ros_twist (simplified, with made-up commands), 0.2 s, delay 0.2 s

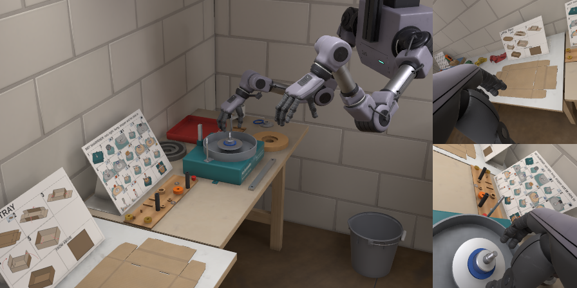R 556 -304 187, 1 0 -100, 98 18 1, 62, tips 15 8 125, 24 85 126, 5 85 125, -11 40 66, -27 38 60. L 593 425 528, 0 0 -100, -100 0 0, 96, tips 15 12 123, 26 -105 124, 5 -106 125, -16 -106 122, -40 -102 103. Base. Camera 1286 1890 1202, -26 -86 -43, -96 29 -1

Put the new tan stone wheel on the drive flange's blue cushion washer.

right_twist: {linear: {x: -0.174, y: -0.123, z: -0.009}, angular: {x: 0.06, y: 0.20, z: -0.64}}
right_gripper: {position: 0.062}
right_thumb: {thumb_x: 0.000, thumb_y: 0.000, thumb_z: 0.000}
right_index: {index_x: 0.000, index_y: 0.000, index_z: 0.000}
right_middle: {middle_x: 0.000, middle_y: 0.000, middle_z: 0.000}
right_ring: {ring_x: 0.000, ring_y: 0.000, ring_z: 0.000}
right_little: {little_x: 0.000, little_y: 0.000, little_z: 0.000}
left_twist: {linear: {x: 0.000, y: 0.000, z: 0.000}, angular: {x: 0.00, y: 0.00, z: 0.00}}
left_gripper: {position: 0.096}
left_thumb: {thumb_x: 0.000, thumb_y: 0.000, thumb_z: 0.000}
left_index: {index_x: 0.000, index_y: 0.000, index_z: 0.000}
left_middle: {middle_x: 0.000, middle_y: 0.000, middle_z: 0.000}
left_ring: {ring_x: 0.000, ring_y: 0.000, ring_z: 0.000}
left_little: {little_x: 0.000, little_y: 0.000, little_z: 0.000}
cmd_vel: {linear: {x: 0.000, y: 0.000}, angular: {z: 0.00}}
